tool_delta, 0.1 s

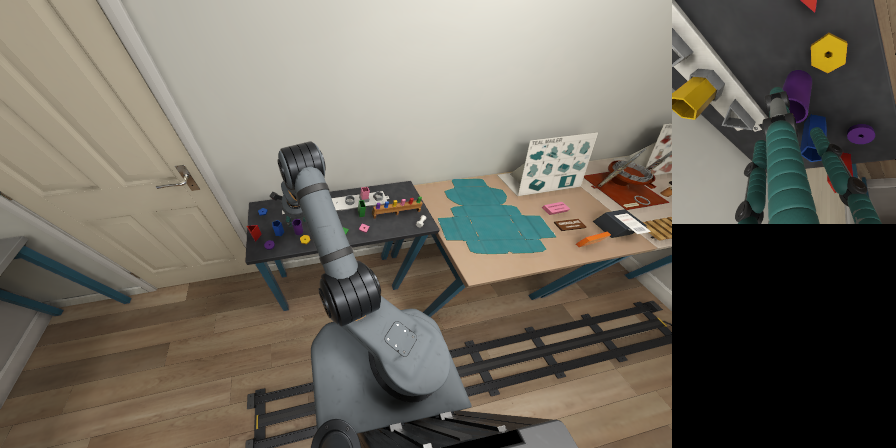R -180 775 638, -16 92 35, 37 39 -85, 64. Base. Head -9 52. Camera 883, 0 79 61, 100 0 0

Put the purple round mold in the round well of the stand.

R500500501500500501500 B500500500
